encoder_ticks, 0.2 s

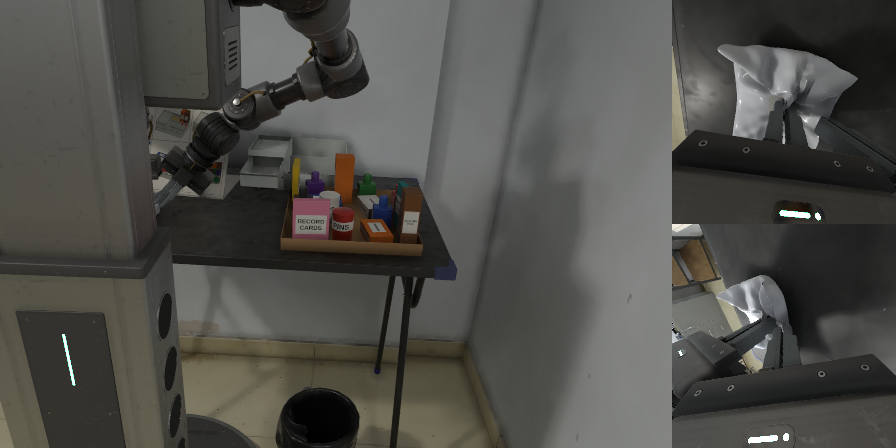R joints 64 18 -111 100 -25 -14 -29, 382 50 763, -5 64 -77, 6 -77 -64, 2. L joints 73 13 -115 106 -66 -23 6, 379 106 747, 0 0 -100, 7 -100 0, 5. Torso joints 760. Base. Camera -674 -302 1193, 91 -5 -41, -2 -100 6
2781,2248,784,3186,1758,1892,1721,2,2881,2196,739,3253,1296,1783,2111,5,760,0,0,2048

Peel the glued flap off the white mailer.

2789,2255,787,3202,1751,1888,1729,0,2902,2199,749,3285,1273,1797,2141,0,760,0,0,2048
